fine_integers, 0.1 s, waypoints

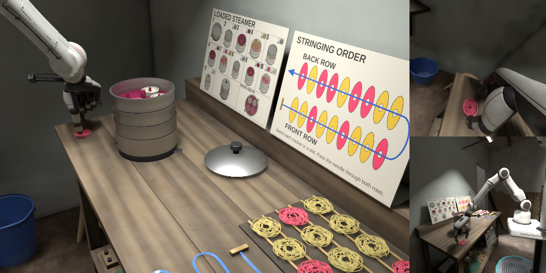R 584 307 50, 0 1 -100, 54 84 1, 43, tips 21 22 176, 22 111 178, 9 62 105, -14 57 94, -30 56 85. Base. Camera 97 -898 613, 59 67 -45, 75 -66 -1
58358,30722,5036,-8822,-30148,-107,4311,2110,2215,17649,2164,11116,17813,916,6196,10532,-1400,5720,9389,-3045,5573,8469,0,0,0

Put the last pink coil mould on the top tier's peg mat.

58380,30447,3020,-8825,-30140,-94,4371,2122,2187,17650,2165,11083,17815,917,6197,10542,-1409,5661,9402,-3020,5570,8472,-62,-52,0
